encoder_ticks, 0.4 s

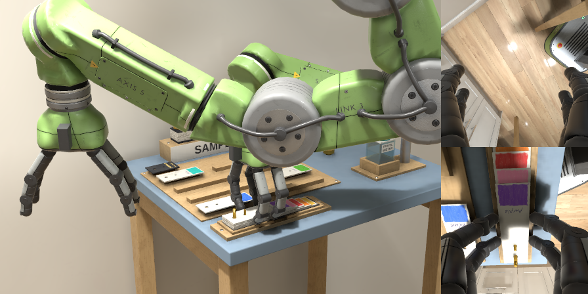R joints -40 -30 68 70 127 139 11, 349 26 871, 0 0 -100, -91 41 0, 40, tips 18 -28 146, 18 28 147, -18 28 147, -18 -27 147. L joints 26 -24 89 54 115 159 121, 442 350 987, 6 -6 -100, -83 -56 -2, 126, tips 18 74 147, 18 -74 147, -18 -74 147, -18 74 147. Torso joints 729. Base. Camera -223 914 1368, 56 -76 -34, -81 -58 -3
1596,1704,2827,2848,3491,3632,2171,40,18,-28,146,18,28,147,-18,28,147,-18,-27,147,2341,1771,3062,2662,3357,3861,3425,126,18,74,147,18,-74,147,-18,-74,147,-18,74,147,729,0,0,2048

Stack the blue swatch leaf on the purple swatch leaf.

1597,1691,2871,2837,3462,3671,2141,43,18,-29,146,18,30,147,-18,29,146,-18,-30,147,2341,1771,3063,2662,3357,3861,3425,126,18,74,147,18,-74,147,-18,-74,147,-18,74,147,729,0,0,2048
